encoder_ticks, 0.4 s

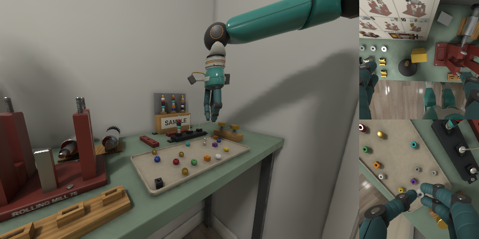R joints 133 103 -105 119 103 -80 73, 431 -362 884, 0 0 -100, 84 -54 0, 4, tips 0 -12 145, 12 10 146, -12 10 146. L joints 151 73 -97 90 -60 100 -43, 509 225 1080, 0 0 -100, 0 -100 0, 126, tips 0 75 145, 12 -74 147, -12 -74 147. Torso joints 367. Base. Head -34 10. Camera 170 -53 945, 81 -55 -18, -56 -83 0
3557,3218,856,3399,3222,1133,2874,4,0,-12,145,12,10,146,-12,10,146,3765,2882,945,3066,1370,3190,1558,126,0,75,145,12,-74,147,-12,-74,147,367,0,0,2048,1658,2167

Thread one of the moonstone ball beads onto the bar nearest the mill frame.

3545,3033,899,3196,3271,1111,2675,0,0,-8,144,12,7,145,-12,7,146,3766,2883,945,3066,1370,3190,1558,126,0,75,145,12,-74,147,-12,-74,147,366,0,0,2048,1658,2167
